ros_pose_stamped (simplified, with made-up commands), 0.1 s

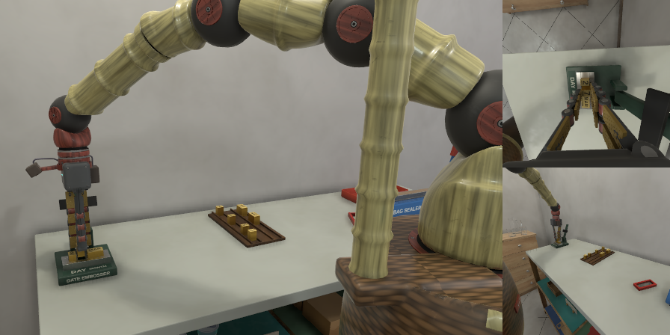R 434 655 874, -9 -3 -100, 94 33 -10, 19. Camera -480 420 1281, 96 -15 -25, -14 -99 3
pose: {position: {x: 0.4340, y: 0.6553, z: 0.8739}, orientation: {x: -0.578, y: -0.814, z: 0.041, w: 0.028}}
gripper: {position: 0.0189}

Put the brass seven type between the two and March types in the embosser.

pose: {position: {x: 0.4330, y: 0.6551, z: 0.8692}, orientation: {x: -0.579, y: -0.814, z: 0.041, w: 0.027}}
gripper: {position: 0.0095}
